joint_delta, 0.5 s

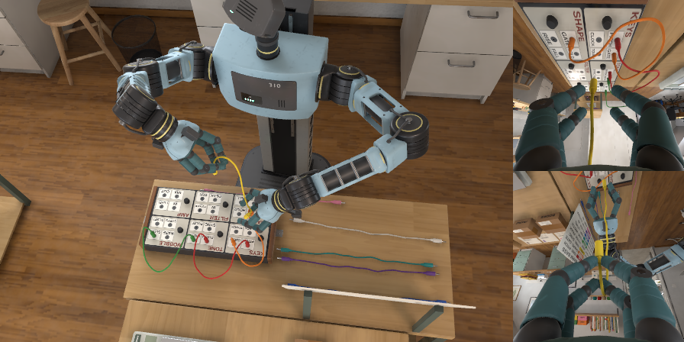R joints 125 12 -78 42 133 -97 -127, 503 5 474, 3 67 -74, -100 4 0, 1, tips 19 -7 132, 19 10 132, -19 6 130, -19 -6 130. L joints 116 47 -110 103 -47 51 50, 491 48 193, 9 -67 -74, 99 13 0, 34, tips 18 25 131, 19 -25 131, -19 -25 131, -19 25 131. Torso joints 647. Base. Camera 965 296 1383, -45 -19 -87, -26 96 -8

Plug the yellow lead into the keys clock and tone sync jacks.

R500500500500500500500499t500510496i500485494m500489495r500511495 L380599569558586399355484t500493499i500507499m500507499r500493499
